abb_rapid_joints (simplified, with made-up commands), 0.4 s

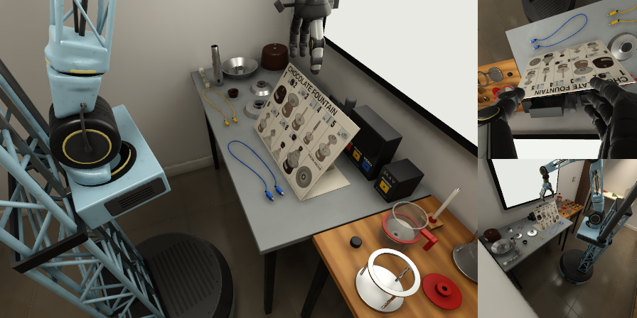R joints 5 20 5 98 -10 67 -57, 679 -53 1185, -8 -13 -99, 49 86 -15, 120, tips 0 -75 176, 30 68 178, 0 68 178, -30 68 178. Torso joints 545. Base. Camera 119 -599 1562, 33 61 -72, 84 -54 -6
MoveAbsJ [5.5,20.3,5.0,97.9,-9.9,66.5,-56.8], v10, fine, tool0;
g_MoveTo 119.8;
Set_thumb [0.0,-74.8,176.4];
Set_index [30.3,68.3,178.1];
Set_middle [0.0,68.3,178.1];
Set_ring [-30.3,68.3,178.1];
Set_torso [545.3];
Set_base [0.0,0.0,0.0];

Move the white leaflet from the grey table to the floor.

MoveAbsJ [2.4,26.4,1.3,90.6,-10.1,73.6,-40.3], v80, fine, tool0;
g_MoveTo 97.9;
Set_thumb [0.0,-62.5,175.4];
Set_index [30.3,56.3,177.9];
Set_middle [0.0,56.3,177.9];
Set_ring [-30.3,56.3,177.9];
Set_base [0.3,0.0,0.0];
